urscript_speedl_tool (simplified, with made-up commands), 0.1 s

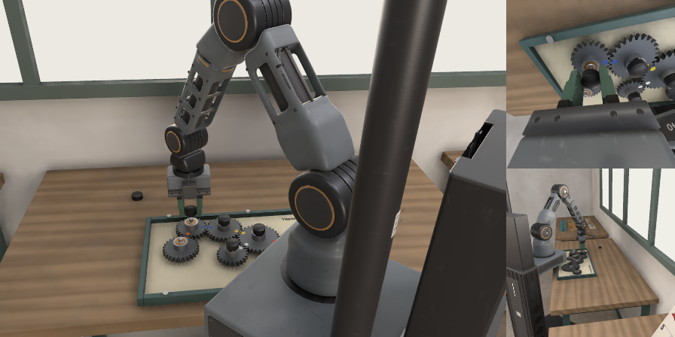R -135 626 873, 0 100 0, 99 0 13, 29. Base. Camera 710, 1 51 86, 100 -2 0

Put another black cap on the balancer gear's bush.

speedl(in_tool([-0.003, 0.005, 0.001, 0.00, 0.00, 0.00]), a=5)
rq_move(255)
set_base([0.000, 0.000, 0.00])
